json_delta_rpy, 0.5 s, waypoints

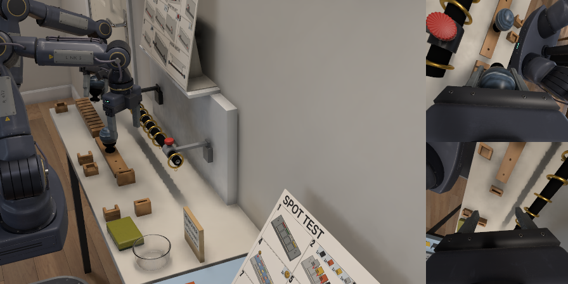R 369 -109 189, 0 0 -100, 86 51 0, 82. L 358 257 152, -26 -48 -84, -86 -27 43, 59. Base. Camera 32 -1609 954, 33 82 -47, 92 -38 -2

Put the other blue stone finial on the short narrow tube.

{"right": {"position": {"x": -7.4, "y": 123.8, "z": -20.7}, "rotation": {"roll": 0.0, "pitch": 0.0, "yaw": 0.1}}, "left": {"position": {"x": 17.8, "y": 70.2, "z": 10.3}, "rotation": {"roll": -22.1, "pitch": 24.5, "yaw": 16.8}, "grip": 0.46}, "base": {"forward": -0.6, "left": 0.1, "turn_left": 0.0}}
